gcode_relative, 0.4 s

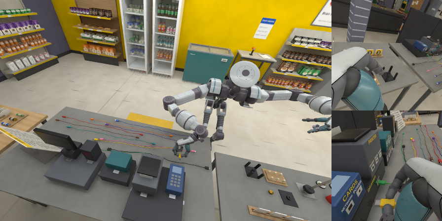R 830 -424 128, 60 -4 -80, -4 -100 1, 3, tips 24 42 134, 27 73 136, 9 56 79. L 438 527 343, -20 -74 -64, -97 25 2, 85, tips 21 14 152, 22 -129 153, 8 -54 93. Base. Camera 1333 -503 1013, -74 -9 -67, -20 98 9

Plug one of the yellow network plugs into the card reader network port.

T1 G91 G1 X31.2 Y9.3 Z-9.2 A-0.6 B0.1 C-3.6 S0.0
T2 G91 G1 X0.0 Y0.0 Z0.0 A0.0 B0.0 C0.0 S85.2
